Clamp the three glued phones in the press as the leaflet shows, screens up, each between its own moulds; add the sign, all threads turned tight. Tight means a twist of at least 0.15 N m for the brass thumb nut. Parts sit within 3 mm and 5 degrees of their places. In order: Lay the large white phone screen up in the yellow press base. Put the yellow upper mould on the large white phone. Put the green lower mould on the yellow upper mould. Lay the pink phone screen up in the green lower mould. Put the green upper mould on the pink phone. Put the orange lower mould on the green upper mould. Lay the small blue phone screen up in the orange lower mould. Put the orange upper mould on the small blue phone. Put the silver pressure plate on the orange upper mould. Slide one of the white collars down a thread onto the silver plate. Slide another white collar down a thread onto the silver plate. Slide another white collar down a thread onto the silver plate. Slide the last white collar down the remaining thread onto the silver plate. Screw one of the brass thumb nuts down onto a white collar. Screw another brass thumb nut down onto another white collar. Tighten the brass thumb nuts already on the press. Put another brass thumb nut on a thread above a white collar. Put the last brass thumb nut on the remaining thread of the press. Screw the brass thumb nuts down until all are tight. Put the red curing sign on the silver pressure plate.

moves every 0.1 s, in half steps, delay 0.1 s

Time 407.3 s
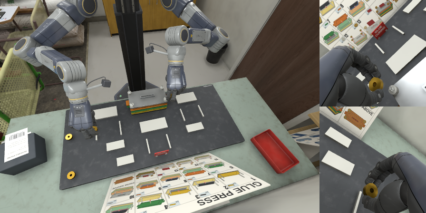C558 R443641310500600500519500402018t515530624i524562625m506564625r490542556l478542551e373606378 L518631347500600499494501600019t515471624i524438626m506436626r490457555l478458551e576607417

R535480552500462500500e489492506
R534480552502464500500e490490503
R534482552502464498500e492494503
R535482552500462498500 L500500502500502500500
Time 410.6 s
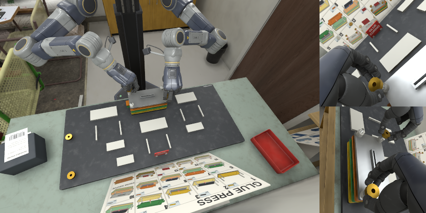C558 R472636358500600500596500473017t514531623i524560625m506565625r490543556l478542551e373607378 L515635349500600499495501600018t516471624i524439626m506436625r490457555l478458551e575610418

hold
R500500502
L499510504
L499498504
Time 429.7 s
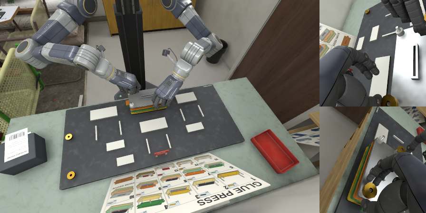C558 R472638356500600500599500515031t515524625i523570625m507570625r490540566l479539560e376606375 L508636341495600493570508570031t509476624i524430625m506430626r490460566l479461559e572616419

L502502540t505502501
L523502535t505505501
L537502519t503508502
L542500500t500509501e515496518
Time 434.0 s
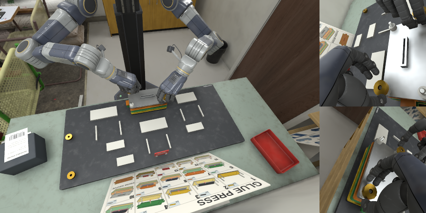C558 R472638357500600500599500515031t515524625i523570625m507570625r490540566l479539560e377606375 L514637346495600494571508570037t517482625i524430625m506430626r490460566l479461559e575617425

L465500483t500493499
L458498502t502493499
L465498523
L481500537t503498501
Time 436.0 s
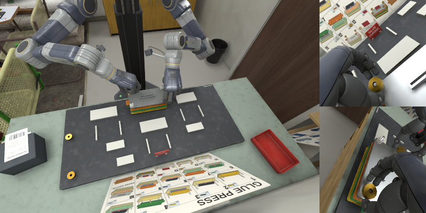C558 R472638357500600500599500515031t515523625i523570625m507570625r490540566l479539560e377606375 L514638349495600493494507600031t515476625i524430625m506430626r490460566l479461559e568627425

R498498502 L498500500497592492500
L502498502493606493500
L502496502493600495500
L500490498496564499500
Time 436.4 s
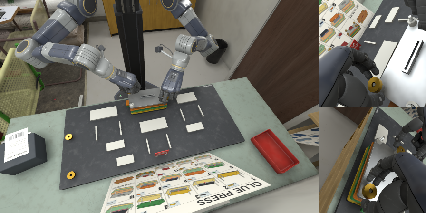C558 R472638357500600500599500515031t515523625i523570625m507570625r490540566l479539560e376606375 L514638349496600494547507588031t515476625i524430625m506430626r490460566l479461559e573623429

L495486495498524500500
L498490482
L500496468
L491498463
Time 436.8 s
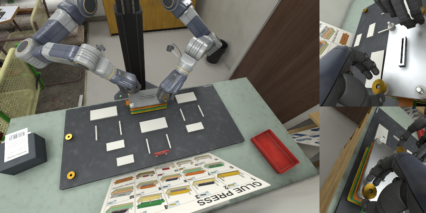C558 R472638357500600500599500515031t515523625i523570625m507570625r490540566l479539560e376606375 L514637347495600493570508571034t515479625i524430625m506430626r490460566l479461559e575620426

L475500467t500494499
L462500487t501493499
L457498508t503494499
L467498527e500502500
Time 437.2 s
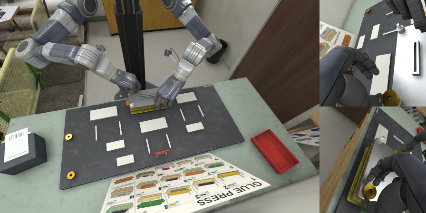C558 R472638356500600500599500515031t515523625i523570625m507570625r490540566l479539560e376606375 L510637340495600493570508571031t512477624i524430625m506430626r490460566l479461559e572618420

L485500538t503500500
L507500537t501502500
L523502531
L534500515t499504501
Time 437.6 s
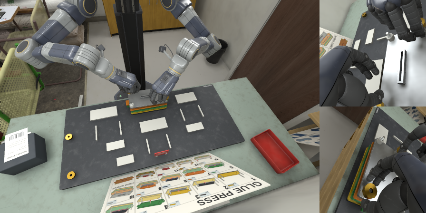C558 R471638357500600500599500515031t515523625i523570625m507570625r490540566l479539560e376606375 L506637347495600493570509571027t517472623i524430625m506430626r490460566l479461559e573619423

L540500500t497507502
L534500495t495506501
L522500499t492504500
L508504503t493501500
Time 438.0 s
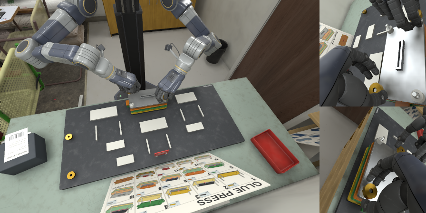C558 R472638357500600500599500515031t515523625i523570625m507570625r490540566l479539560e376606375 L513637349495600493570509571033t519478625i524430625m506430626r490460566l479461559e575620427

L503506506500496500500t499499500
L501504504502464502500t501498500
L499502504505424505500t502498500
L498498502505404507500
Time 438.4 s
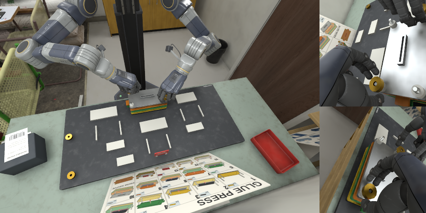C558 R472638357500600500599500515031t515523625i523570625m507570625r490540566l479539560e376606375 L515638349495600494561508579032t514478625i524430625m506430626r490460566l479461559e574622429

L498498502505398507500e470514470
L498498500503424504500
L498496500500466500500
L500498502500492500500
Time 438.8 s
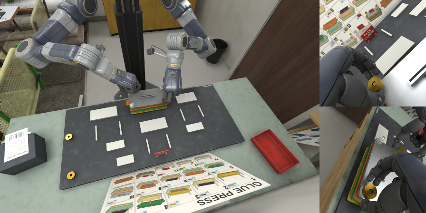C558 R472638357500600500599500515031t515523625i523570625m507570625r490540566l479539560e376606375 L514638349494600493498507600031t515477625i524430625m506430626r490460566l479461559e569626425

hold
hold
hold
Rt500506500i500495500m500495500 Lt500494500i500504500m500506500
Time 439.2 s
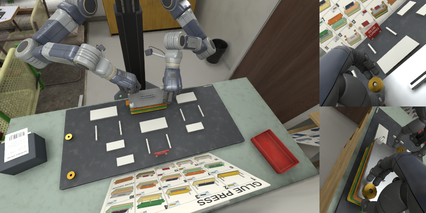C558 R472638357500600500599500515031t515523625i523570625m507570625r490540566l479539560e376606375 L514638349494600493495507600031t515477625i524430625m506430626r490460566l479461559e568626425

R500500502
Rt500505500i500495500m500495500 Lt500494500i500505500m500506500
R500500502t500500499i500495500m500495500 Lt500500499i500505500m500506499
Ri500495500m500494500 Li500505500m500501499
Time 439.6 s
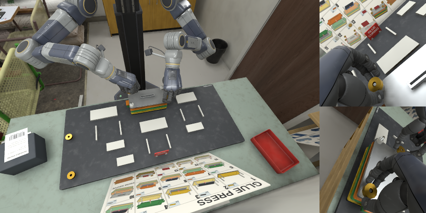C558 R472638357500600500599500515023t515527625i523565625m507565626r490540566l479539560e376606375 L514638349495600493495507600022t515473625i524435625m506435626r490460566l479461559e568626424

Ri500494500m500500499 Li500505500
Rt501510498i500497499m499497498r500500499 L498498502t501493499i499502500m500504499
Rt502522494i499493497m499492496r500500497l500500498 L498498502t502482496i498506498m500509497r500500497l500500498
Rt503529491i498490495m499488495l501500497 Lt502477493i498509496m499512495
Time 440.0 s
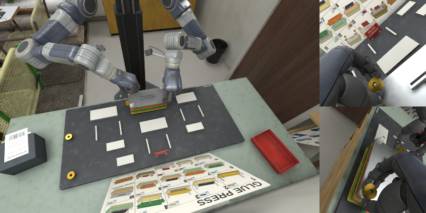C558 R472638357500600500599500515021t515527624i524562626m506563625r490540566l478539560e376606375 L514638349495600493495507600020t515473624i524438626m506436626r490460566l479461559e568626424

Rt502522493i498491496m500490496r500500497 Lt502479493r500500497l501500497
Rt501521494i498491497r500500497l501501497 Lt502479493i499510496m499512495r500500497
Rt501520494r500500497 Li499509497r500500497l501499498
Rr500500497l500500498 Lr500500497l500500498
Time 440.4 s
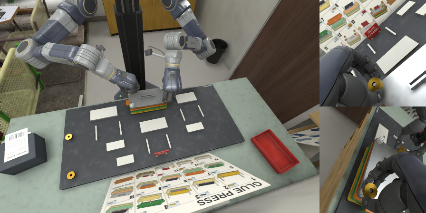C558 R472638357500600500599500515019t515528624i524562625m507563625r490540561l479540556e376606375 L514638349495600493495506600018t515471624i524439625m506437625r490460562l479461556e568626424

Rm499490496r500500497l500500498
Lr500499497l500500498
Rr500501498l500501498
R500498502500506500500 L500498502500510498500r500499498l500499498
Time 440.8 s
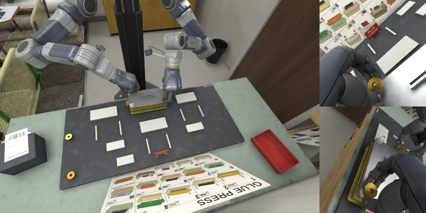C558 R472638357500600500599500515019t515528624i523562625m506563625r491540558l479540553e376606375 L514638349495600493495506600018t515471624i524439625m506437625r490459559l479460553e568626424

R500498502500532500500 L500498502497548496500
R502500502500552500500r499501499l500501498e478498515 L500498502495586495500t501479493r499499498l500499498
R502498502500538498500 L500498502493598495500t500478493i498510497
Rt503522493i499491497m499489496r499501499 L500500502493600495500t500474491i498512496m500513495r499499499l500499499
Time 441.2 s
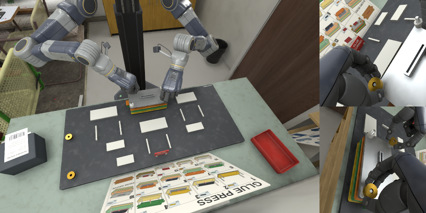C558 R472638357500600500600500490019t514528624i523561625m506563625r490541557l478542551e374606377 L514638349495600494538507592018t517471624i524439625m505437625r490458556l478459551e572624428

R500498500500502500500t504524492i499490497m499488495r500501499 L500498500493602493500t500471489i497514495m500515494r500498500
Rt504527490i498489496m499487494r500502499 L500498500493604493500
Rt505529489i498488496m500485494 L500500500495606495500r500499500
Ri498488495 L500500500495606495500t498471488
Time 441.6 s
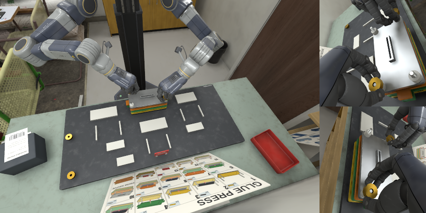C558 R472638357500600500599500488018t513529624i524561625m506563625r490543556l478542551e373606378 L514638349495600493592507538017t518471624i523439625m505438626r490457556l478458551e575617425

L500498498495576497500e482460444
L498498498498534498500
L498498500
Lt495471489i498514495
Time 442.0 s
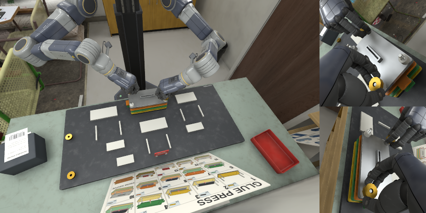C558 R472638357500600500599500488018t514528624i524561625m507563625r490543556l478542550e373606378 L514638349494600493600505495017t518471624i523439625m506438626r490457556l478458551e572610414

R500498502500502500500
R500500502500528500500 L498498500498512498500
R500500502500560500500 L498498500497530496500
R500498500500554500500 L498498498497542496500
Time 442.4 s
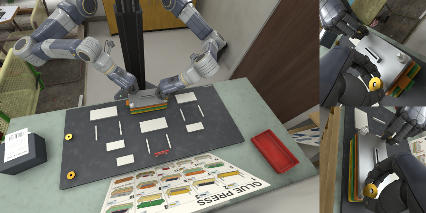C558 R472638357500600500596500473018t513529624i524560625m507563626r490543556l478542550e373606378 L514638349495600493599505488017t517471624i524439625m506438626r490457556l478458551e572610414

R500498500500526500500t507529489m498485493 L498498498497544496500
L498498498498530498500t495471488
L498498498500512498500
L498498498500504498500
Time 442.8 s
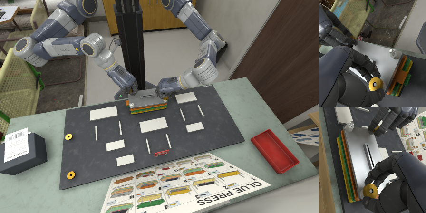C558 R472638357500600500590500456018t514529624i524560625m506563625r490543556l478542550e373607378 L515638349494600493593503463017t517471624i524439625m506438626r490457556l478458551e568606407

Lt494471488i498513495
hold
R500500502500526500500
R500500502500562500500
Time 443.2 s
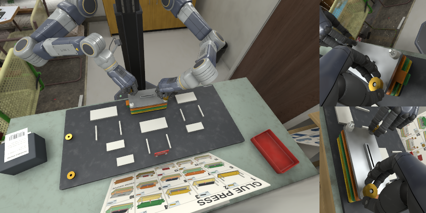C558 R472638357500600500588501453018t515529624i524560625m506563625r490543556l478542550e373607378 L515638349494600494593503462017t517471624i524439625m506438626r490457556l478458551e568606407

R500498500500556498500t505526490i497490496m500487494e524502483
R498498500500526498500t505529489i497488496m499485493 Lt493471488
hold
Rm499485493
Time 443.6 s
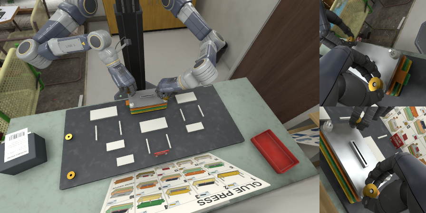C558 R472638357501600500570500429018t515529624i523561625m506563625r490543556l478542550e376608376 L515638349494600494593503462017t516471624i524439625m506437626r490457556l478458551e568606407

hold
hold
hold
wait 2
R496500501500536502500
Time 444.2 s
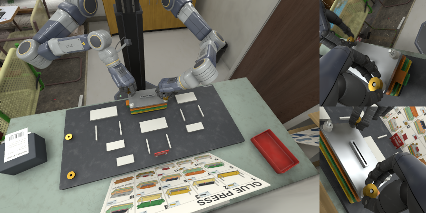C558 R472638357500600500570500429018t515529624i523561625m506563625r490543556l478542550e376607376 L515638349494600494593503462017t515471624i524439625m506437626r490457556l478458551e568606407

R496500501500568500500
R498498500500550500500t503525491i498489496m500486494
Rt503520493i498491497m500489495
Rt503522493m499488495
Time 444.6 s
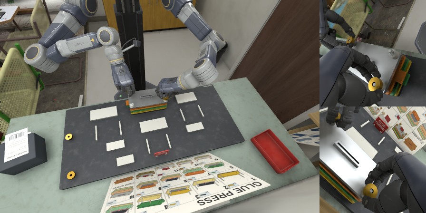C558 R472638357500600500544500410018t515529624i523561625m507563625r490543556l478542550e384609371 L515638349494600494593503462017t514470624i524439625m506437626r490457556l478458551e568606407

R496498503498500500500t504525491i498489496m499487494
Rt504527489i498488495m499485493
Rt504529489i498487495
R498498500502506500500
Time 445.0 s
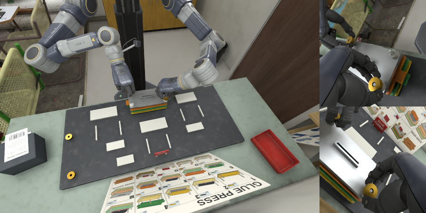C558 R472638357500600499544500410018t515529624i523561625m507563625r490543556l478542550e385609371 L515638349494600494593503462017t514470624i524439625m506437626r490457556l478458551e568606407

R498500500502538500500t504528489 Lt495472489i498512496m500516492
R498500500500564500500e571506470
R498498502500546500500
R496498503500518500500t504525491i498489496m499486494
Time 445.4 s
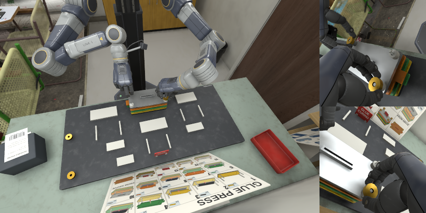C558 R472638357500600500515500401018t514529624i523561625m507564625r490543556l478542550e393610368 L515638349494600494593503462017t514471624i525439625m507437626r490457556l478458551e568606407

Rt505527490i498488496m499485493
Rt505528489i498487495m499484492 L496498499
R498498502500504500500e505492493
R498500502500536500500m498484493e535468473
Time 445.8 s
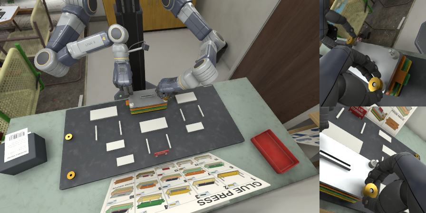C558 R472638357500600500511500401018t515529624i524561625m507564625r490543556l478542550e395611367 L515638349494600494593503462017t513471624i525440625m507437626r490457556l478458551e568606407

R498500502502562500500e561440459
R498498502500546502500e546454471 Lt497471488
R498498502500518502500t505525491i497489496m500485493
Rt504522493i498490497m500486494
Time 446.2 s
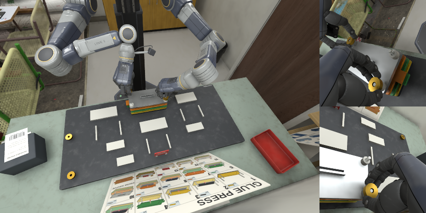C558 R472638357499600500479500402018t514530624i524561625m506564625r490543556l478542550e404602361 L515638349494600494593503462017t513471624i525440625m507437626r490457556l478458551e568606407

Rt505525491i498488496m499485493
Rt503520493i498490496m499488495 Lt498478492i498509497m499512494
Rt501507499i499497499m500496499e495488497 Lt499492498i499503499m500504498
R496500503t500499500i500501500m501501500 L496500499t500501500i500499500m500499500
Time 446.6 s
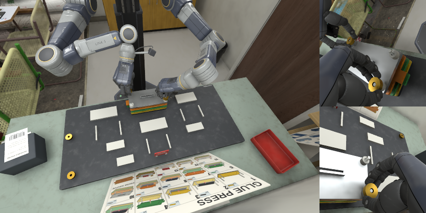C558 R472638357499600500479500402018t515529624i524562625m506564625r490543556l478542550e405602361 L515638349494600494593503462018t514471624i525439625m507436626r490457556l478458551e568606407

Rt500498500i500502500m500502500e498490498 Lt499502500i500498500m500498500
Rt500497500i500503500m500503500 Lt499503500i500497500m500497500
Rt500496500i499504500m500504500 Lt499503500i500497500m500496500
Rt500495500i500507500m500505500r500498504l500498504 Lt500506500i500492500m500494500r500502503l500502504
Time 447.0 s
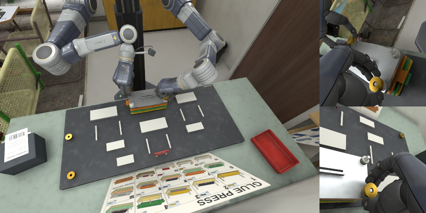C558 R471638357499600500479500402025t514526624i524565625m507567626r490543556l478542550e404599360 L514638349494600493593503462025t514475625i525436625m507433626r490457556l478458551e568606407

Rr500499503l500499503 Lt501504499i499493500r500501503l500501503
Rr500498506l501498505 Lt501502500r500502506l501502506
Rt501500500r500499504 Li499499500r500501503l501500503
Rr500500504l500500502 Lt500499500m499500499l500500503
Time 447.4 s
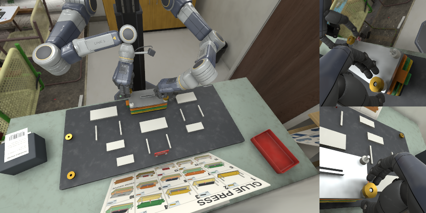C558 R471638357499600500479500402034t514522624i524571625m507571626r490541561l478540555e404600360 L514638349495600493593502462035t515479624i524429625m507428626r490459561l478460556e568606407

Rr500500502l500500502 Lr500500502l500500502
Rr500500502
Rr500500502l500500502 Lr500500502
Rr500500502 Lr500500502l501500501
Rr500499501l501500502 Lr500500502
R498500502500492498500r500499501 L500498502500492500500
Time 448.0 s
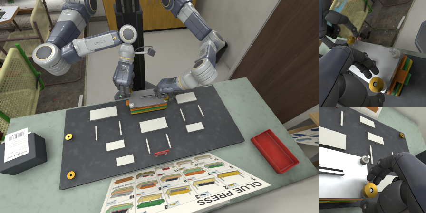C558 R471638357500600500479500402034t515522624i524571625m507571626r490541565l478540558e404600360 L514638349495600493593502462034t515478624i524429625m506428625r490459565l479460559e568606407

R500500502500458498500 L500498502503456504500r500501501e523518531
R500498502500420500500e406474521 L498500502505416505500
R498496502498402500500 L499498504505398507500
R497498505500398500500e386480552 L499498504503398508500
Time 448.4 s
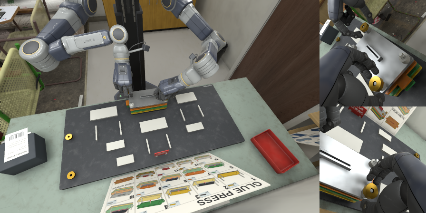C558 R472639356499600501520501402034t515522624i524571625m507571626r490540566l479539560e394597362 L514638349495600494600505505034t515478624i524429625m506428625r490460566l479460559e572610414

R498498502500402500500 L498498502503402508500
R500498500500408498500e426478547 L498498500505406507500
R500500500500414498500 L500498500505412507500
R498498500500420498500 L500498502505418507500
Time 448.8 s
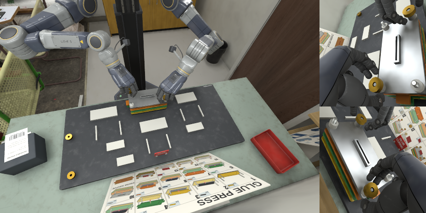C558 R471639357498600500580501440034t515522624i524571625m507571626r490540566l479539560e373592372 L514638349495600493570508571034t515478624i524429625m506428625r490460566l479460559e576618428

R500496500501422496500 L500500502505418505500
R500496500502420498500 L498500502505418505500
R500498500500420498500 L498498502503418506500
R500500500500440498500 L500498502503438504500e477504467
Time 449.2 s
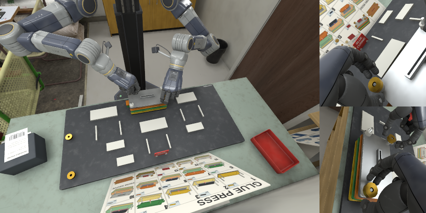C558 R471638357499600500600501496034t515522624i524571625m507571626r490540566l479539560e370591375 L514638349494600493515508599034t515478624i524429625m506428625r490460566l479460559e573623428

R500498502500472498500 L500500502502472502500
L500500502
hold
R500500502 L500500502500500498500
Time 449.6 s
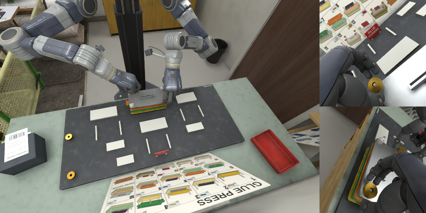C558 R471638357500600500599500516034t515522624i524571625m507571626r490540566l479539560e373594373 L514638349494600493495507600034t515478624i524429625m506428625r490460566l479460559e570624424

L500500502
hold
R502500502
R502500502
